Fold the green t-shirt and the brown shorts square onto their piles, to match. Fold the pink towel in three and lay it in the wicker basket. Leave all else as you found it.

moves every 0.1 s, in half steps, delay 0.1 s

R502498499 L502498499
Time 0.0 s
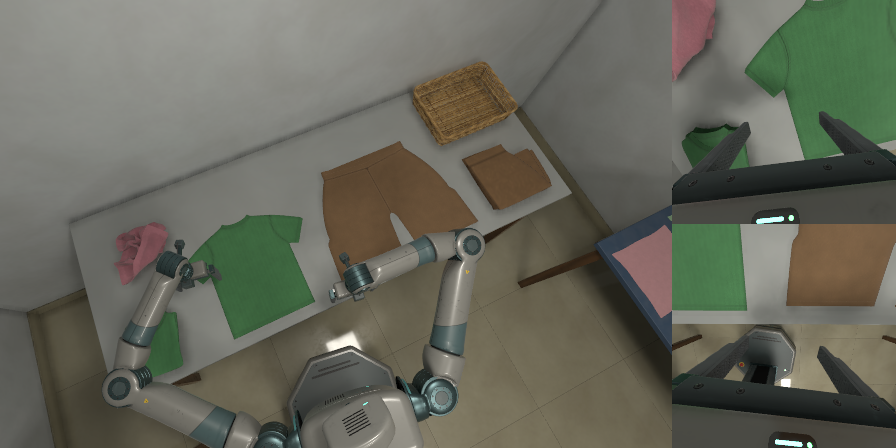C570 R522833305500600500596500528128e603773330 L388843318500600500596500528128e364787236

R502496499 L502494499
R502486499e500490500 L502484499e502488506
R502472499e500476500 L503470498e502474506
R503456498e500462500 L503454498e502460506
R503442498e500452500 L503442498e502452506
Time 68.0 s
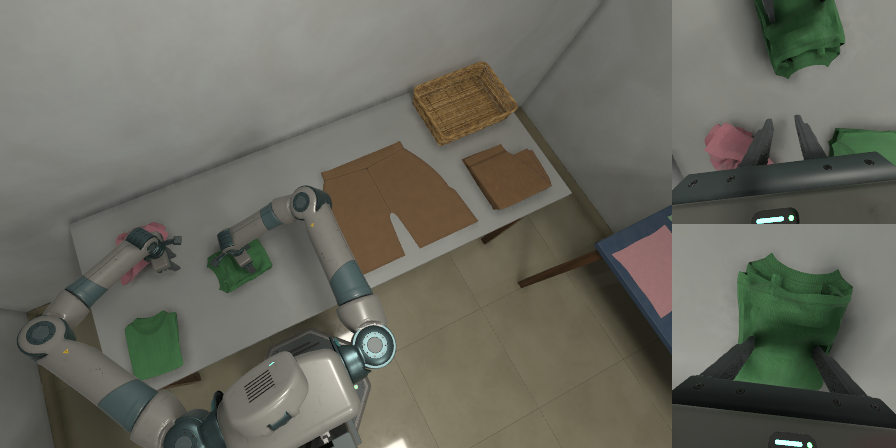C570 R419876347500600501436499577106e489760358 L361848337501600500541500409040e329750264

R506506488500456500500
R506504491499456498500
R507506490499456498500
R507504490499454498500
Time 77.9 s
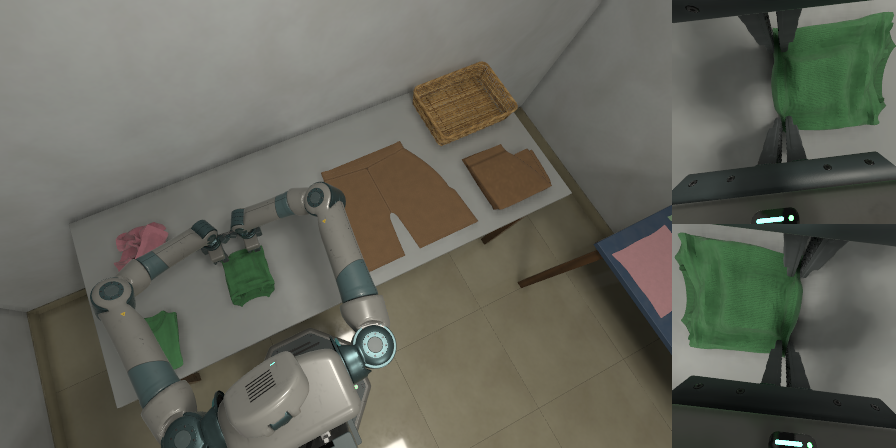C570 R430877359503600492465508593008e499762361 L400877348504600492540491409008e354770291

R504484495501502502500 L502484493501502502500
R502474493 L502474493
R502466493504502502500 L502466493501502502500
R503454488 L503454490504502502495
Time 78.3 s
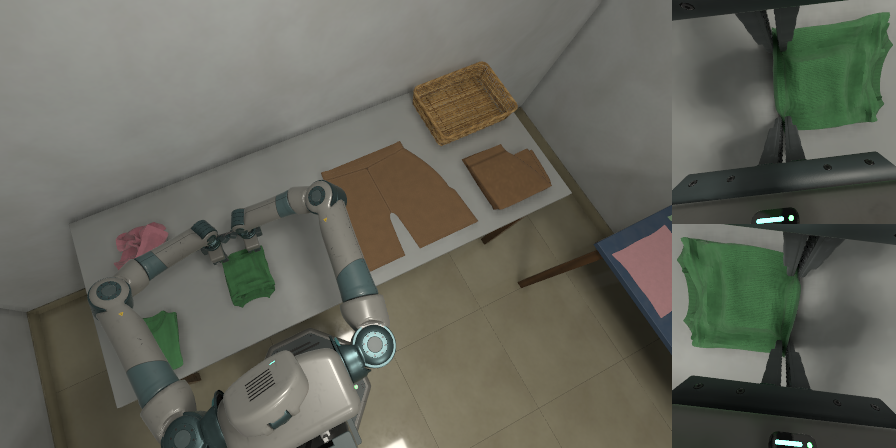C570 R430873358502600493466507594008e501760362 L400873347503600493539492408006e352768290

R507444482e507456502 L505444484e489482495
R509436478503500500500 L507436480504500502500e487456492
R511436477503500500500 L509436478e486452491
R509436478504500502500 L508434477504500502500e486448491
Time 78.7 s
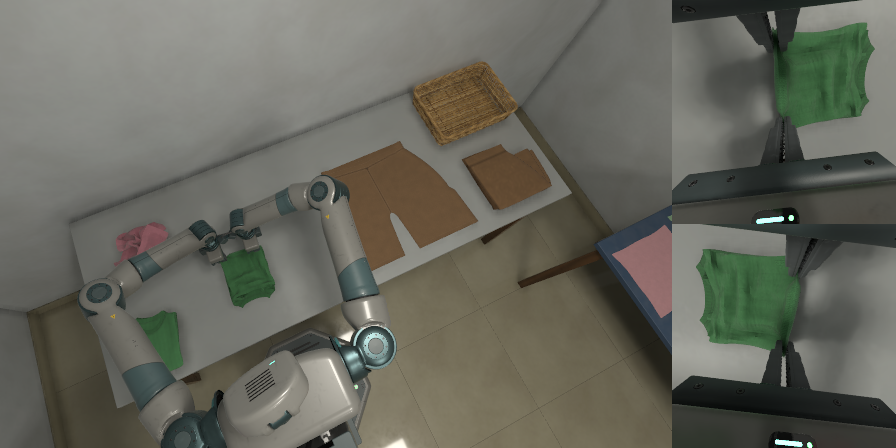C570 R431865356502600495466506594008e502753362 L401865345502600495538494408003e350764289

R511436477 L508436477e483458487
R509428476503500500500e510472500 L509428476504500502500e485454486
R510424470503500500500e513446498 L511424472e487452482
R512424466 L512424466503500500500e484454482
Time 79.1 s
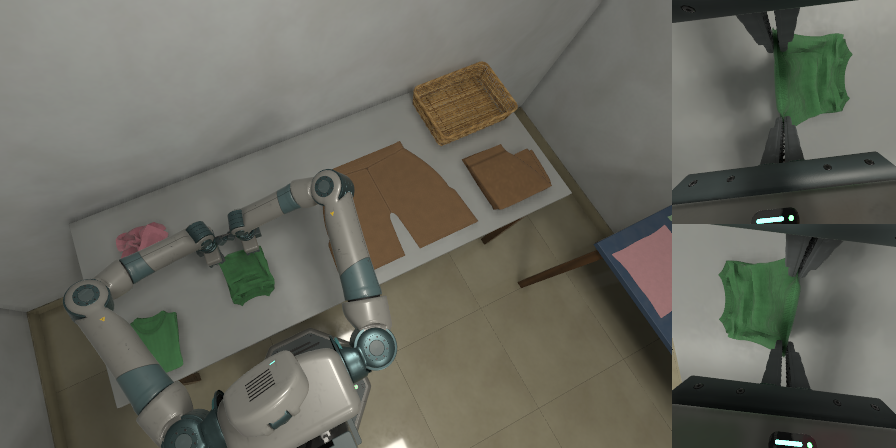C570 R433852351501600497466503594008e506743362 L402852341501600497538497408003e346752286

R514420465504500502500 L512420466503500500500e487450482
R514420465 L514420465504500502500
R512420466504500502500 L512422466
R506422471503500500500 L506422471
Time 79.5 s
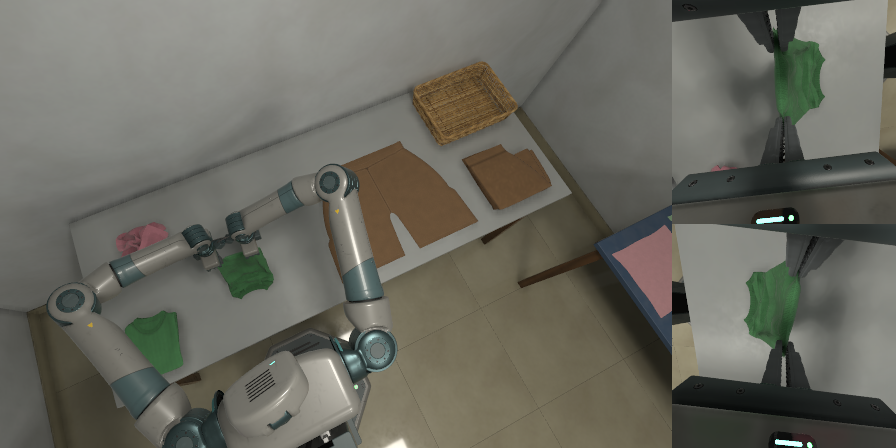C570 R434841347500600499466501594008e508734361 L404841336500600500539499408003e344745283

R498424477 L498424477
R491426482e498456487 L492424479
R490426483e497456485 L489426481
R489426481 L489426481
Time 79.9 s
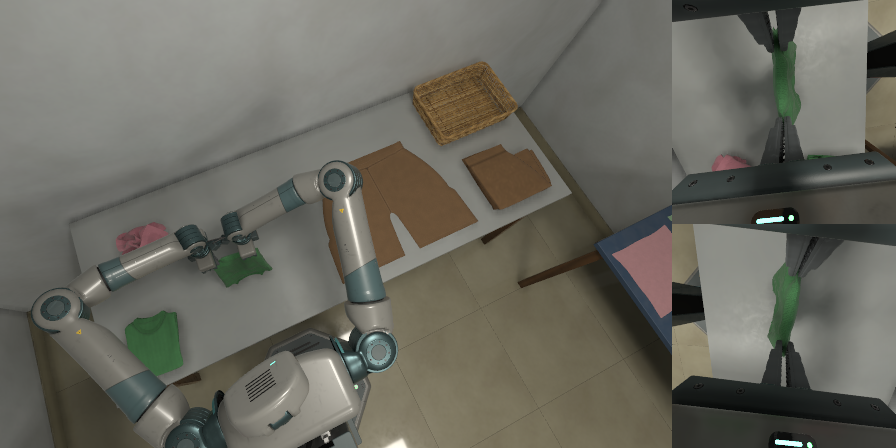C570 R434826343500600500466500594008e509723358 L403826332500600500539500408003e341736278

R489428481 L488428484
R482442489 L483440490e491468477
R474456499 L476456498e490478480
R468468504 L468468504e489486481
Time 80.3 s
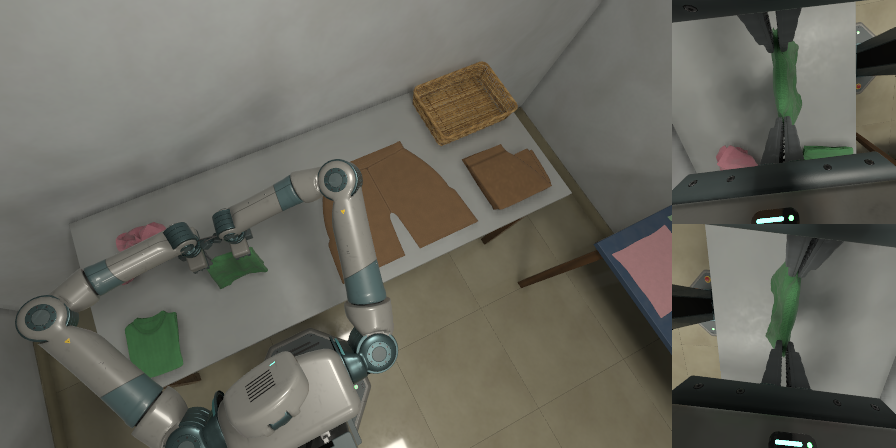C570 R431817341500600500466500594008e509718357 L401816330500600500539500408003e340731274

R465472506 L465474506e490490483
R465474506 L465474506e491492484
R468474506 L466474505
R468472506 L466472505
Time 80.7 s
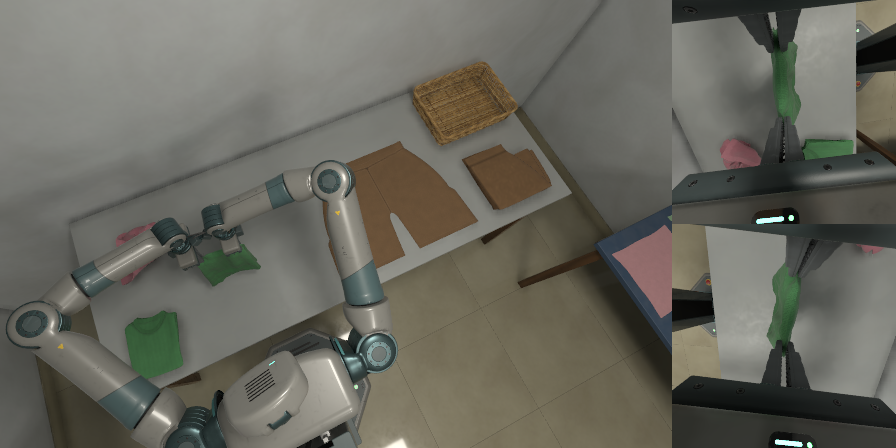C570 R425812342500600500466500594008e505716355 L394812331500600499539499408003e338728271

R469474505 L468472506
R478480504 L479480505
R488490501
L497496500501500502500
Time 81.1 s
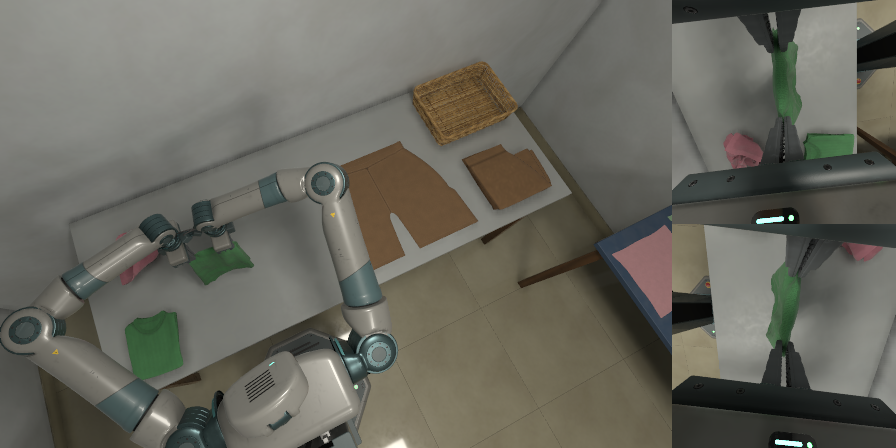C570 R420808343500600500466500594008e501716354 L389808332500600499539499408003e336727268

L502498499
hold
hold
hold
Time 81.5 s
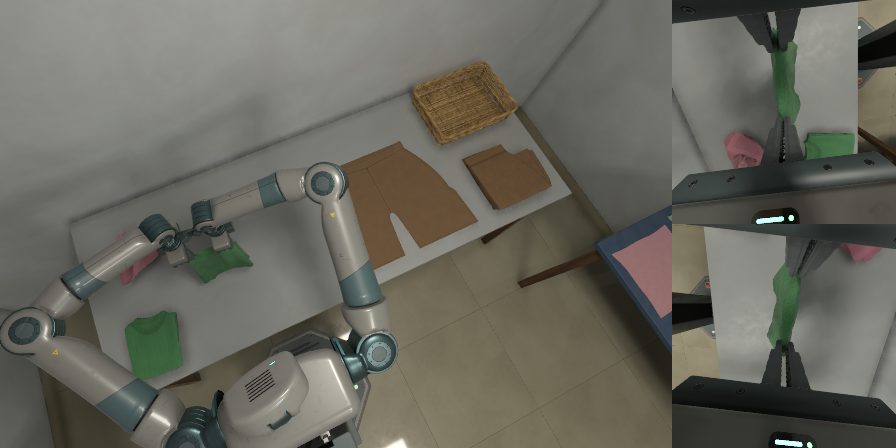C570 R420808343500600500466500594008e501716354 L389808332500600500539500408003e336727267

hold
R504500499 L504498499
hold
hold
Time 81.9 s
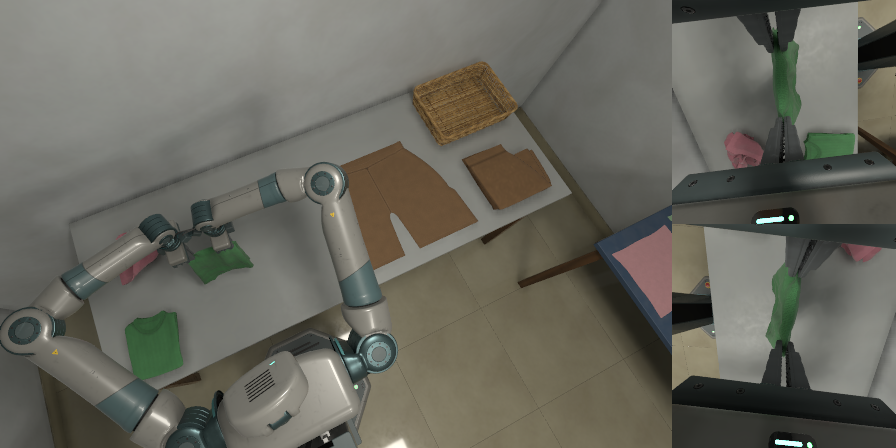C570 R420808343500600500466500594008e501716354 L389808332500600500539500408003e336727268

hold
hold
hold
hold
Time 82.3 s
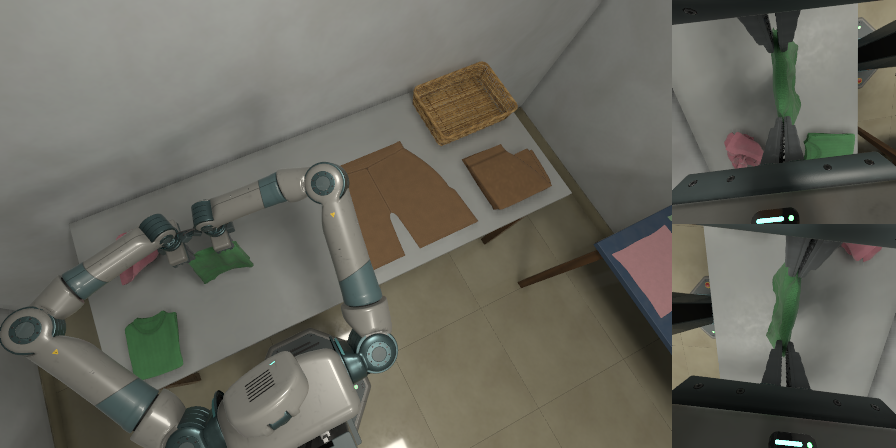C570 R420808343500600500466500594008e501716354 L389808332500600500539500408003e336727268

hold
hold
hold
hold
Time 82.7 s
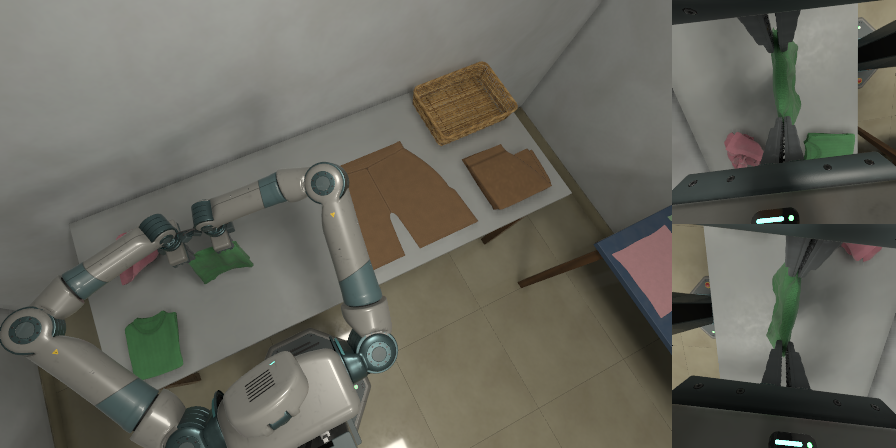C570 R420808343500600500466500594008e501716354 L389808332500600500539500408003e336727268

hold
B499502501
B496509503
B491519506
B485531509
B480541513
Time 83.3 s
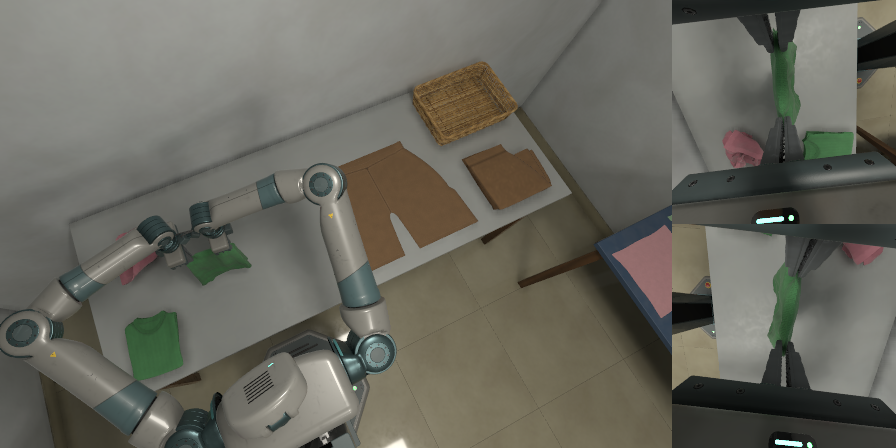C570 R416809339500600499465500594008e494716348 L385808328499600499540500408003e330727259

B476550516
B473556517
B471559518
B471558518
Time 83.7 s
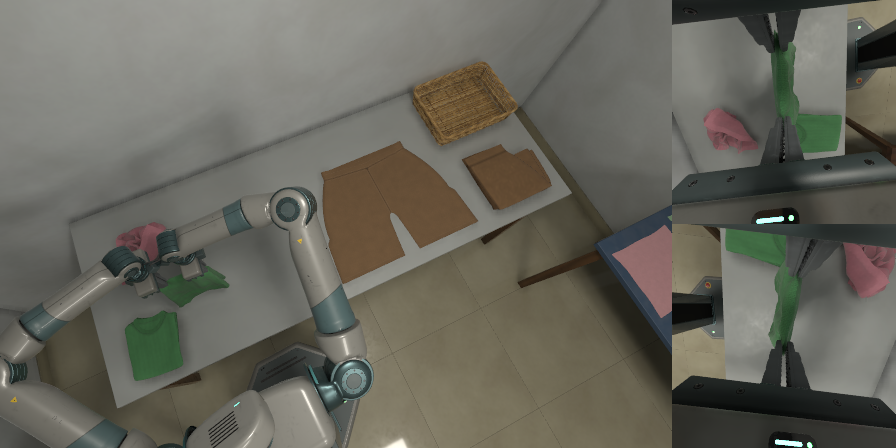C570 R397808319500600500461500592008e477716334 L367808307500600500543500410003e317727239

B472556518
B474552517
B477547515
B481538512
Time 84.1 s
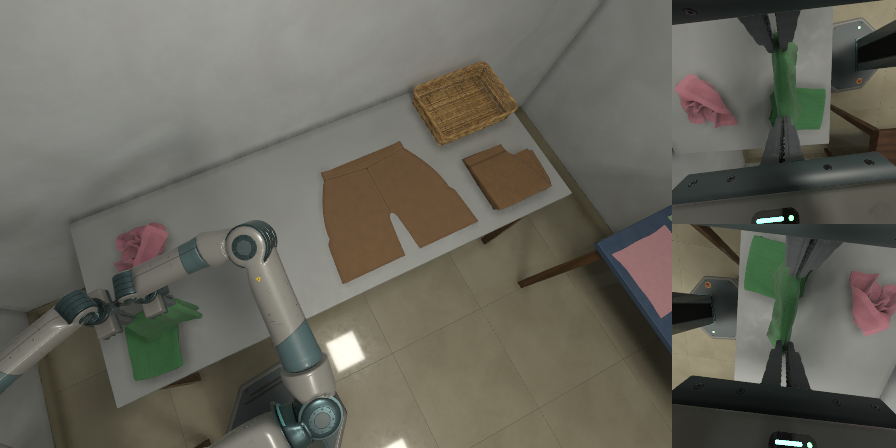C570 R375808294500600500457500590008e455716313 L346808280500600500548500412003e300727210

B487528509
B492516506
hold
hold
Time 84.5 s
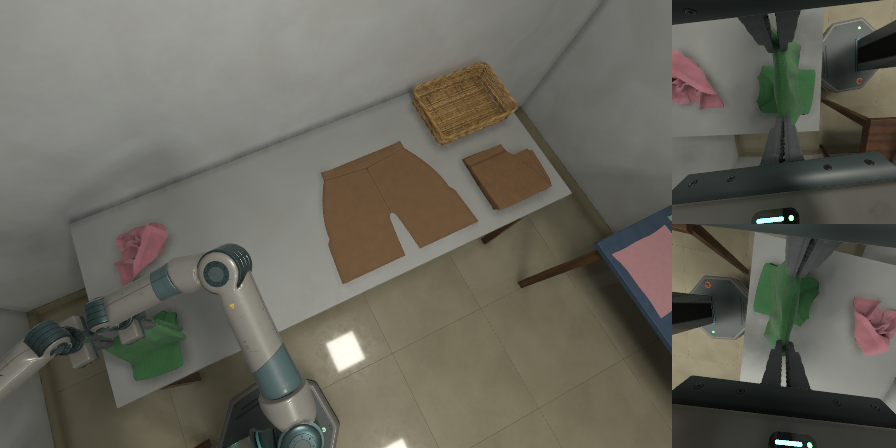C570 R364808279500600500454500589008e443716301 L335808264500600500550500414003e291727194

hold
hold
hold
hold
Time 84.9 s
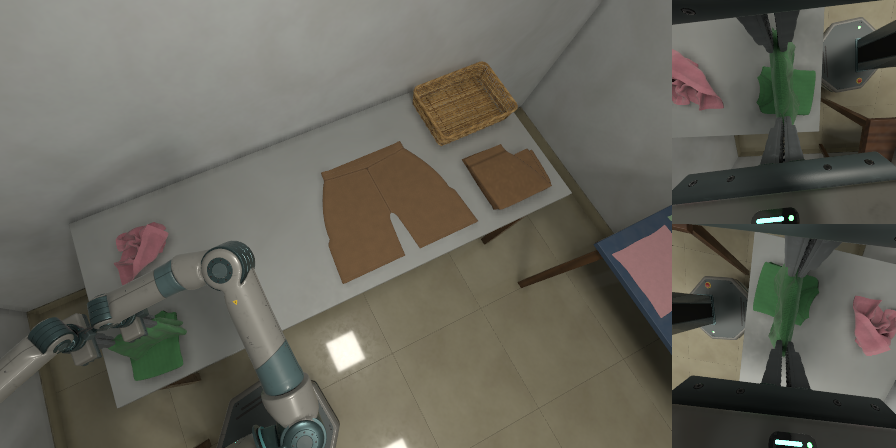C570 R365809281500600500454500589008e443716301 L336808266500600500550500414003e291727194

hold
hold
hold
hold
